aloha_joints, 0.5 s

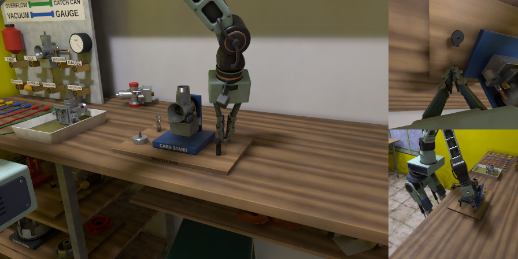R joints 36 40 -1 94 32 39 -85, 553 -271 40, 34 16 -93, -42 91 0, 6. Torso joints 344. Camera -167 -513 328, 85 40 -34, 42 -91 -2
[0.627, 0.702, -0.010, 1.649, 0.557, 0.678, -1.486, 0.04, 0.344]

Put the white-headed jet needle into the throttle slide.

[0.853, 0.668, 0.170, 1.715, 0.723, 0.683, -1.754, 0.05, 0.344]
